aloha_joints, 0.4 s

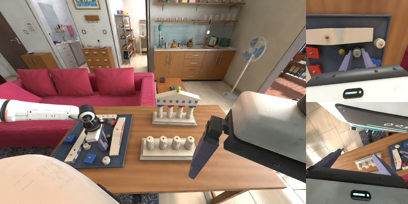R joints 115 23 -71 121 -54 101 -74, 248 -61 374, 0 0 -100, 1 100 0, 128. L joints 36 94 -69 118 -104 59 -22, 289 445 27, 0 0 -100, -78 -63 0, 35. Torso joints 391. Base. Camera 146 41 593, 69 38 -61, 48 -88 0
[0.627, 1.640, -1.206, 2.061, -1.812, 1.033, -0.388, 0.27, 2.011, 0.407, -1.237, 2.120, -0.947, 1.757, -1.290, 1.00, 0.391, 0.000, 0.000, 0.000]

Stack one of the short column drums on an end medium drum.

[0.638, 1.659, -1.191, 2.080, -1.793, 1.053, -0.392, 0.16, 2.011, 0.408, -1.237, 2.121, -0.947, 1.756, -1.290, 1.00, 0.391, 0.000, 0.000, 0.000]
